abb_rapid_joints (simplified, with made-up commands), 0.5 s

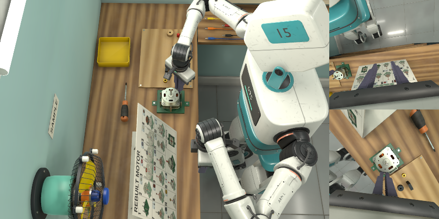R joints 65 63 -73 129 -102 93 28, 344 -246 79, 0 0 -100, 59 -81 0, 8. L joints 108 48 -79 121 -66 104 -111, 339 177 283, 0 0 -100, 16 99 0, 51. Torso joints 372. Base. Camera 526 628 1578, -6 -46 -89, -99 14 -1
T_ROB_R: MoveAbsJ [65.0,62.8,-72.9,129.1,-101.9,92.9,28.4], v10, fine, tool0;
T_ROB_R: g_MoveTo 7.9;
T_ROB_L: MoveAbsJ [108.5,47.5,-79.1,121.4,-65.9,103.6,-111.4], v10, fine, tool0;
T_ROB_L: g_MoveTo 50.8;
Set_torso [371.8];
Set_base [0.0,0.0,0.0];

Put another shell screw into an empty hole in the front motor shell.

T_ROB_R: MoveAbsJ [63.6,62.7,-73.7,128.7,-103.8,91.6,28.3], v30, fine, tool0;
T_ROB_R: g_MoveTo 0.0;
Set_base [-0.1,0.0,0.0];
